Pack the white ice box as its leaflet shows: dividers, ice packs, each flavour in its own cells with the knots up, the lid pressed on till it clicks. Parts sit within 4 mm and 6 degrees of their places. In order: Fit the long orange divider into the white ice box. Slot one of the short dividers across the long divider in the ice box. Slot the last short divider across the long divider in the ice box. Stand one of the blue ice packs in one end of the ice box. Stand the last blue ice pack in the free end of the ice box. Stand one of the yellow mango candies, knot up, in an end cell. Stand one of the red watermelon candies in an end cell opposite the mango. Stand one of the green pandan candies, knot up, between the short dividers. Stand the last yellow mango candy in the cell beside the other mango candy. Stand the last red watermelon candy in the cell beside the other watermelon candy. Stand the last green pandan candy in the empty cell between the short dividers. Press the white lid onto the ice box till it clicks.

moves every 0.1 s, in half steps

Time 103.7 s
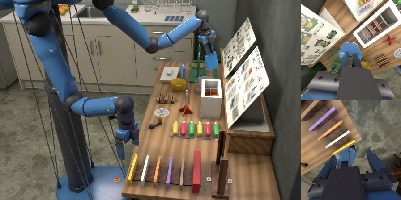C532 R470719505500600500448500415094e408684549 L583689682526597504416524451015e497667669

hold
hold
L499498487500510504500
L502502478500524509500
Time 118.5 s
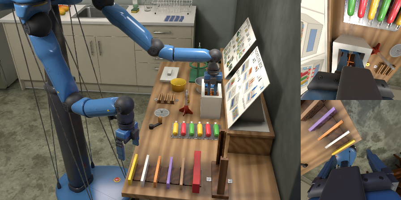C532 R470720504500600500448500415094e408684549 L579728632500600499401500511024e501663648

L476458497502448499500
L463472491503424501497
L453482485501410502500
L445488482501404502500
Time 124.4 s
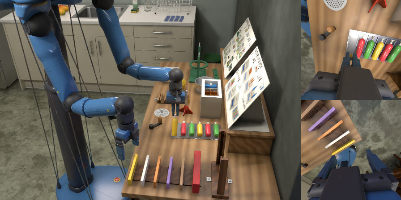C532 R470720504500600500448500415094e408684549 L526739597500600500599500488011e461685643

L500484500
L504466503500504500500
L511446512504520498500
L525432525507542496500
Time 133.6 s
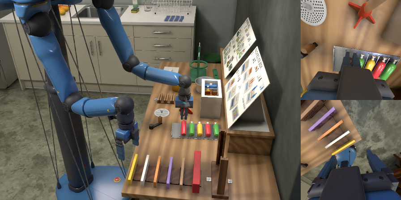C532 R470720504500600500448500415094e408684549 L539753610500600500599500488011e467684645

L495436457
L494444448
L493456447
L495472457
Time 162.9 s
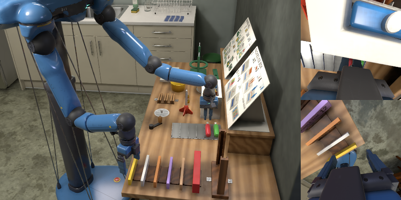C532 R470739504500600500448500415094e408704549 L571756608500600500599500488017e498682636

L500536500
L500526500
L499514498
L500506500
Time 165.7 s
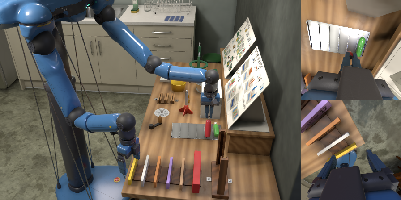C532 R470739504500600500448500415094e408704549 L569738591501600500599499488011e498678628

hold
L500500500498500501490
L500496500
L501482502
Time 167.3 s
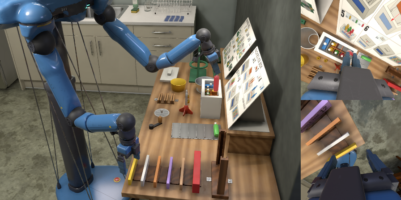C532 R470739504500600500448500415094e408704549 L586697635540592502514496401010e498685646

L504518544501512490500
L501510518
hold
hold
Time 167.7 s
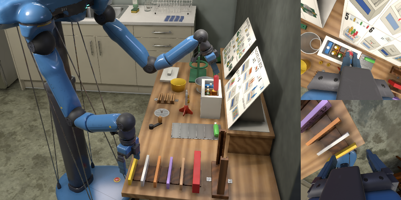C532 R470740504500600500448500415094e408704549 L586699639543590501511496401011e495689650

hold
L500512500500500504500
L500526500499500507500
L500542500500500504500
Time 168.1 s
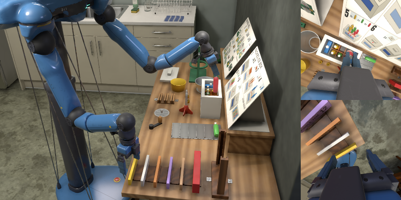C532 R470739504500600500448500415094e408704549 L586703639540592501511497401011e495689650

L500558500499500503500
L500566500
L498566501
L496570502501500497500
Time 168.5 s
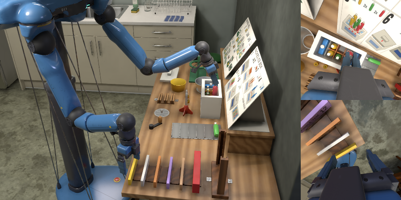C532 R470740504500600500448500415094e408704549 L586718639539592501511497401011e490692651

L496568500500500496500
L494560501500500496500
L496548500
L498534501
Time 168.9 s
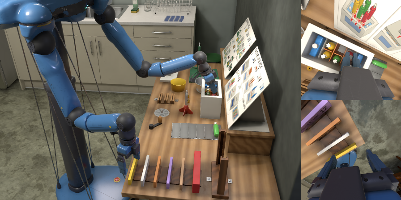C532 R470739504500600500448500415094e408704549 L585730639541591501511496401011e485696652

L498524501500500500510
L500514500500500500506
hold
hold
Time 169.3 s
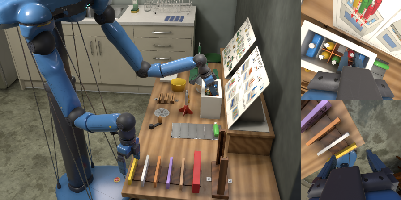C532 R470740504500600500448500415094e408704549 L585733639541591501511497401021e484696652

hold
hold
hold
hold
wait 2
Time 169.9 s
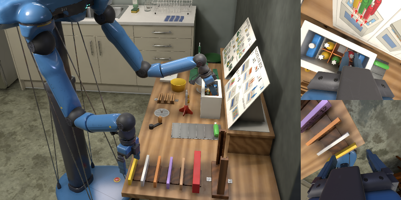C532 R470740504500600500448500415094e408704549 L585733639541591501511497401017e484696652

L498484501
L499468498
L500450488496492500500
L499442473491482500500
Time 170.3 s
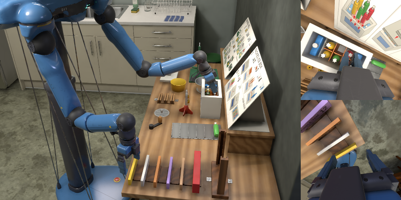C532 R470739504500600500448500415094e408704549 L585726638541591501513495401017e486696651

L495452437480466502500
L490472403469448506500
L488504390463436511500
L486536391460430515500
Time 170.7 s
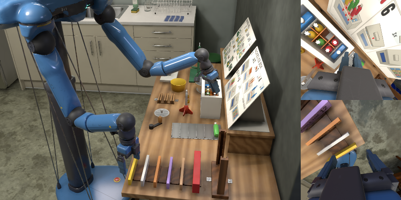C532 R470739504500600500448500415094e408704549 L583721619538593496548477415017e489692644

L485572415466422517500
L486598446473420517500
L491606475479428516500
L495598496483438511500
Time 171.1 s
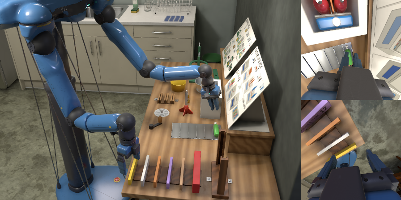C532 R470740504500600500448500415094e408704549 L581740606528596496588472462017e490689638

L496572505488456507500
L497544506493476504500
L498518505496490502500
L499504503
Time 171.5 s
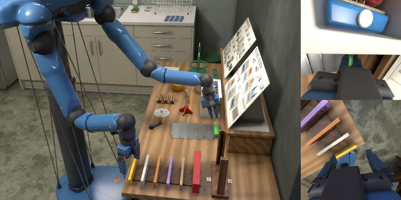C532 R470740504500600500448500415094e408704549 L580751606525597496595474484017e491689638

hold
hold
L500510500500496500500
L502522499500492500500
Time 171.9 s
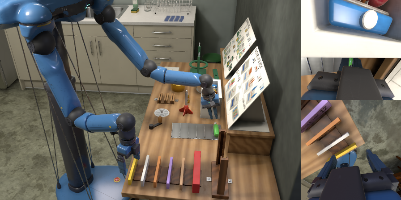C532 R470740504500600500448500415094e408704549 L580753607525597496596474486017e491689638

L506534499500492500500
L509542500
L509536500500498500500
L507524501
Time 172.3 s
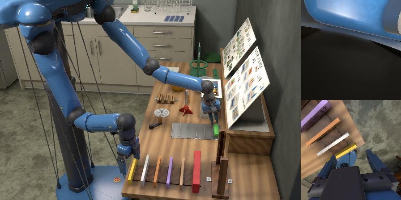C532 R470740504500600500448500415094e408704549 L582761606525597497596475490017e495685637

L504512500
L500506500
hold
hold
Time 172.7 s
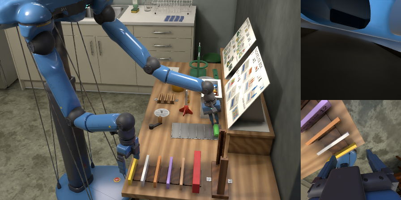C532 R470739504500600500448500415094e408704549 L583762606526597497596474490017e496684636

L500504500500500500497
hold
hold
hold
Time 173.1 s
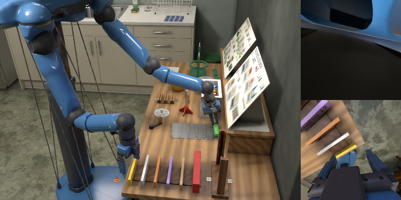C532 R470739504500600500448500415094e408704549 L582762606526597497596474490013e496684637

L500504500500500500497
hold
L500502500
L497492499
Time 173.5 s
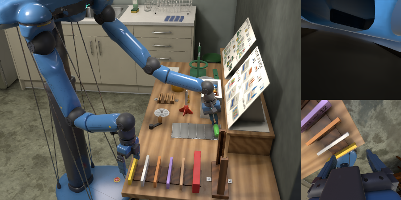C532 R470739504500600500448500415094e408704549 L582762606525597497596474490012e496684637

L494478497
L488456491
L479440482
L477434471
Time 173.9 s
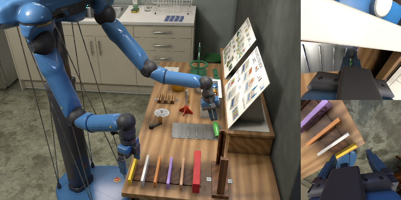C532 R470739504500600500448500415094e408704549 L579751603526597497596474490012e492688637

L479438461
L480448452
L483458448
L488472457
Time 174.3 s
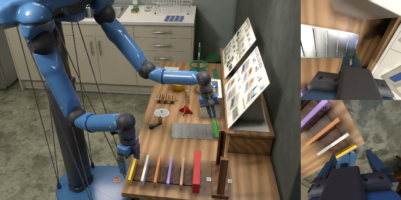C532 R470740504500600500448500415094e408704549 L575741593526597497596474490012e490688633

L494484472
L497494486
hold
hold
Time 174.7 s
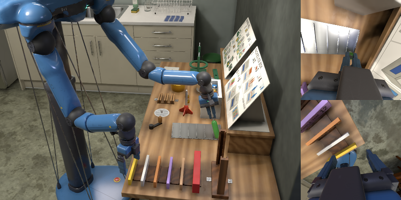C532 R470739504500600500448500415094e408704549 L575739590526597497596474490012e490687630

hold
L500500500500500500494
L500498500500500500494
L500484500500500500494
L501466502502502499500
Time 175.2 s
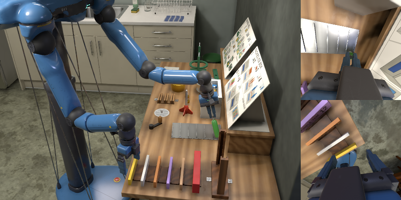C532 R470740504500600500448500415094e408704549 L575737590526597497596474489011e490687630

L501438511505518502500
L504414523509536504500
L510398543515558503500
L516394562522576502500
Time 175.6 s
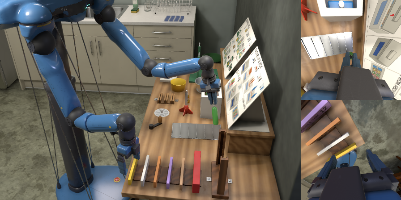C532 R470740504500600500448500415094e408704549 L576718597523597498587478455011e493685631

L520396574525580500500
L522400581526578497500
L525412591526572493500
L528424601525566487500
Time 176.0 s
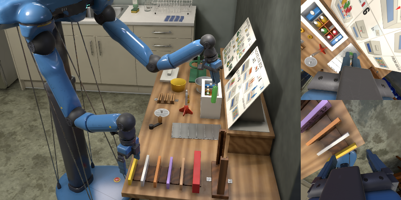C532 R470740504500600500448500415094e408704549 L581697616527596502547489412011e500681636

L526452614524556485500
L524480622523546483500
L520506615520534482500
L514520600514524483500
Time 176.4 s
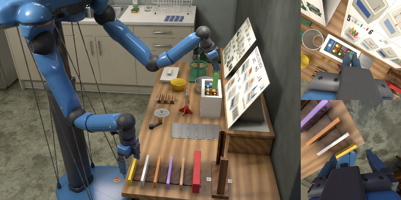C532 R470739504500600500448500415094e408704549 L586695641541591506516499401011e498685648

L508522569509514488500
L503514539506506494500
L502506517504502498500
hold
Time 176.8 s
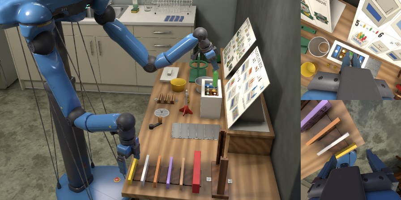C532 R470739504500600500448500415094e408704549 L587697649545589507511502401011e495689653

L499500498
hold
hold
hold
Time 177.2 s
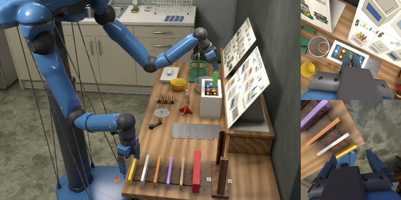C532 R470739504500600500448500415094e408704549 L587698649545589507511502401011e495689653

L500512500
L500526500
L500544500
L500556500500502500500
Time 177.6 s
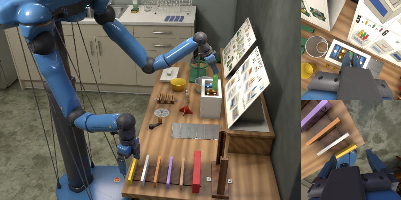C532 R470740504500600500448500415094e408704549 L587705649545589507511502401011e492691653

L498566501
L498568501
L496570502499500498500
L496570500498500496500
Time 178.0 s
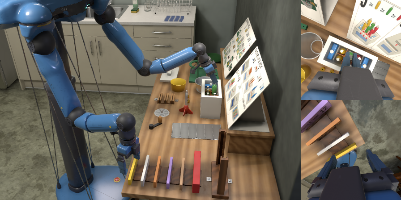C532 R470740504500600500448500415094e408704549 L587721649545589507510502401011e487695654

L496560500499500494500
L496548500
L498534501
L500526500500500500510
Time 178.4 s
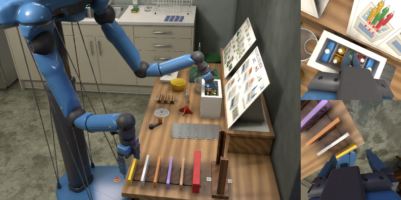C532 R470739504500600500448500415094e408704549 L586731649547588506510502401011e482698655

L500514500500500500506
hold
hold
hold
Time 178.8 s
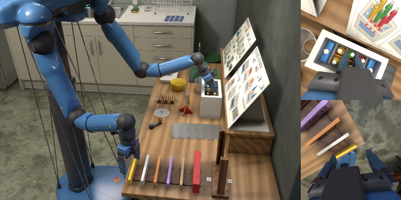C532 R470740504500600500448500415094e408704549 L586732649547588506510502401017e481698655

hold
hold
hold
hold
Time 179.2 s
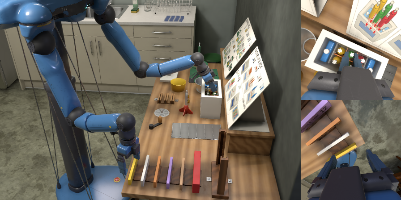C532 R470740504500600500448500415094e408704549 L586732649547588506510502401017e481698655

hold
L498484501
L499468503
L495456512498496501500
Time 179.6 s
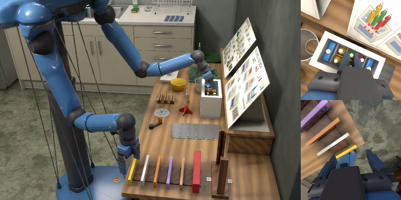C532 R470740504500600500448500415094e408704549 L586728649547588506511501401017e482698655

L489452529496492502506
L478460560493486504500
L467472589489478506512
L456486606489472508500
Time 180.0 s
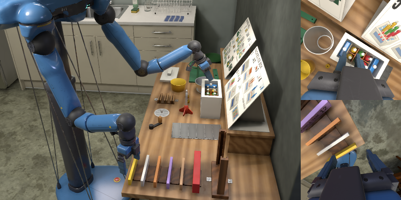C532 R470740504500600500448500415094e408704549 L580720664543590507524496403029e482698659

L449498615489468513506
L445508617488466516500
L446514614488464516505
L444520610488464516500
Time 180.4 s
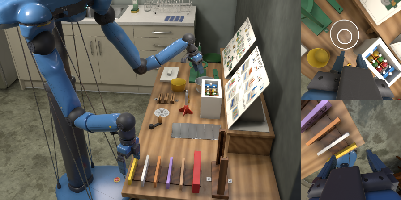C532 R470739504500600500448500415094e408704549 L568722690531595508549491414040e479699669

L442526610490464515506
L442530610490464515500
L442532607490464515503
L441534605492464514500
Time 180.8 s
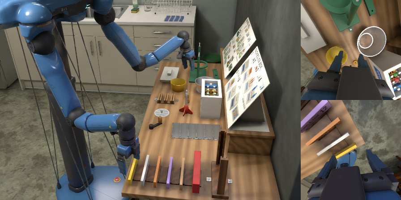C532 R470739504500600500448500415094e408704549 L555729714518598506572491431049e477699678

L440536603492464514500
L440538602491462512500
L438538603492464511500
L438538603494464510500
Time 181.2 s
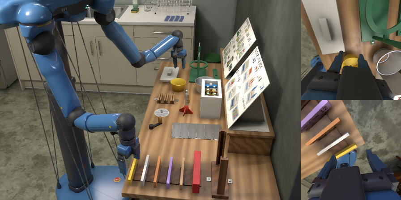C532 R470740504500600500448500415094e408704549 L541738737508600503589494455049e475697687

L439538600494464510500
L443536591496468509500
L450530580498474508500
L465520556498482505500
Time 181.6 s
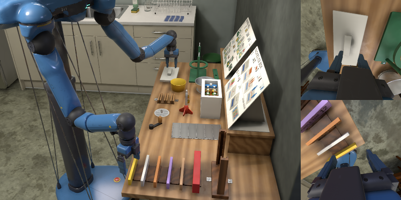C532 R470739504500600500448500415094e408704549 L529745756501600500597499476049e474694698

L479510532499488503500
L492504514
hold
hold
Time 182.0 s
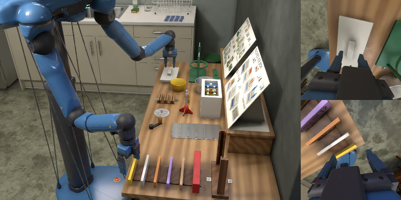C532 R470740504500600500448500415094e408704549 L528746759500600500598500480049e473692700

hold
L498512501
L498526501
L499540498
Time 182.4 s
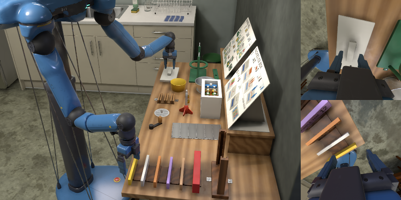C532 R470739504500600500448500415094e408704549 L527750759500600500598500480049e473692700

L499548498
L500544500
L500530500
L500514500
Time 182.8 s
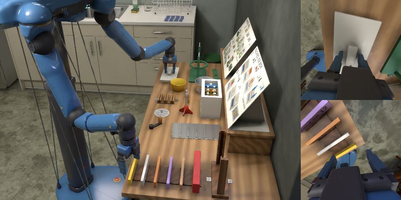C532 R470739504500600500448500415094e408704549 L528759759500600500598500480049e473692700

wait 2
L500498500500500500460
L500500500500500500460
L500500500500500500460
hold
